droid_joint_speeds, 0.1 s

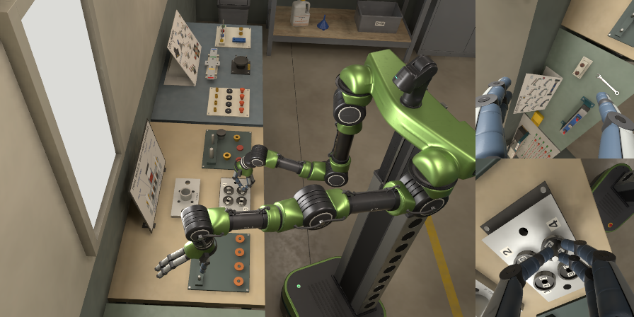R joints 30 -9 112 -9 -66 -160, 409 -415 913, 1 7 -100, -67 74 5, 8, tips 0 -10 145, 12 18 147, -12 11 148. L joints -4 92 12 3 -115 4, 845 160 1351, 49 -4 -87, -87 -1 -49, 126, tips 0 75 145, 12 -74 147, -12 -74 147. Torso joints 737. Base. Camera 972 828 2561, -27 -63 -73, -93 35 4

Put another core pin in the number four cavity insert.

[0.00, 0.00, -0.04, 0.00, 0.04, 0.01, 1.00, 0.000, 0.000, 0.000, 0.000, 0.000, 0.000, 0.000, 0.000, 0.000, 0.00, 0.00, 0.00, 0.00, 0.00, 0.00, 0.00, 0.000, 0.000, 0.000, 0.000, 0.000, 0.000, 0.000, 0.000, 0.000, 0.000, 0.000, 0.000, 0.00]
